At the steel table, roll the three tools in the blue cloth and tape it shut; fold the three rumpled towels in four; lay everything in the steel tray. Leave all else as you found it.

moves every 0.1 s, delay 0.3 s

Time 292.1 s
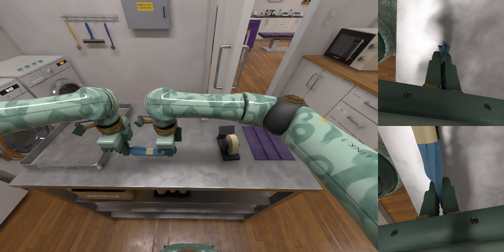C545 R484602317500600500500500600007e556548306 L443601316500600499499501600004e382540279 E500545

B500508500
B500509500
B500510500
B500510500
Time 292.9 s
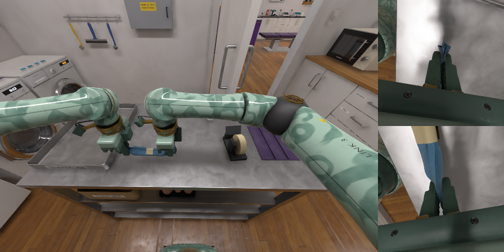C545 R484602317500600500500500600007e557548306 L443601316500600499499501600004e383540279 E500545

B500507500
B500506500
B500504500
hold
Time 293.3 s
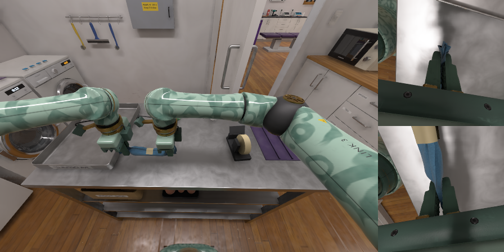C545 R484602317500600500500500600007e557548306 L443601316500600499499501600004e383540279 E500545

B500501500
hold
B500502500
B500504500
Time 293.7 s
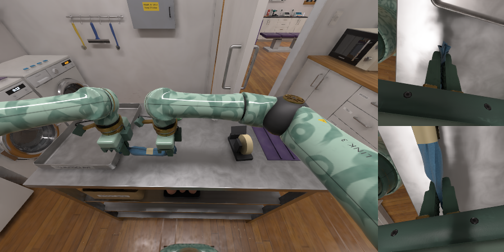C545 R484602317500600500500500600007e556548306 L443601316500600499499501600004e382540279 E500545

B500506500
B500507500
B500507500
B500508500
